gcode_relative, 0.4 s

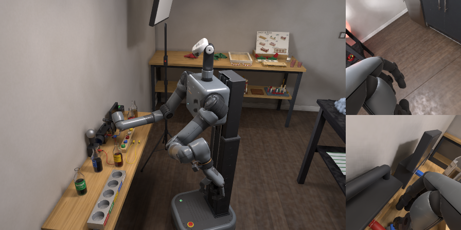R 605 -374 45, 23 -8 -97, -20 -98 4, 16, tips 16 28 124, 24 56 125, 6 66 125, -13 40 66. L 258 581 250, 26 3 -96, 85 -49 21, 10, tips 17 -28 108, 26 -65 109, 6 -44 75, -13 -41 67. Base. Camera 631 1294 1084, -24 -84 -49, -96 28 1

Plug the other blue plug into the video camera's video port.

T1 G91 G1 X0.0 Y0.0 Z0.0 A0.0 B0.0 C0.0 S8.5
T1 M100 (thumb) 0.0 5.9 -0.2
T1 M100 (index) -0.5 -2.6 -0.1
T1 M100 (middle) 0.0 -6.4 0.0
T2 G91 G1 X0.0 Y0.0 Z0.0 A0.0 B0.0 C0.0 S9.9
